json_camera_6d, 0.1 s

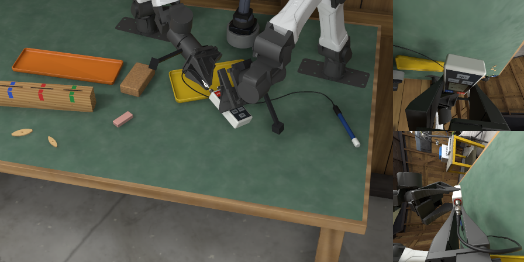R 25 -119 1652, 59 73 -35, -41 64 65, 14. L 86 -61 1625, -59 20 79, -73 29 -62, 55. Camera 1250, -4 -69 -72
{"right": {"position": [0.025, -0.119, 1.652], "rotation": [-0.697, 0.239, -0.677, -0.411, 0.640, 0.649], "gripper": 0.014}, "left": {"position": [0.086, -0.061, 1.625], "rotation": [0.351, 0.936, 0.028, -0.730, 0.292, -0.618], "gripper": 0.055}}

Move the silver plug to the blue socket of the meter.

{"right": {"position": [0.025, -0.119, 1.653], "rotation": [-0.704, 0.247, -0.666, -0.402, 0.635, 0.660], "gripper": 0.004}, "left": {"position": [0.086, -0.061, 1.625], "rotation": [0.350, 0.936, 0.028, -0.730, 0.291, -0.619], "gripper": 0.044}}
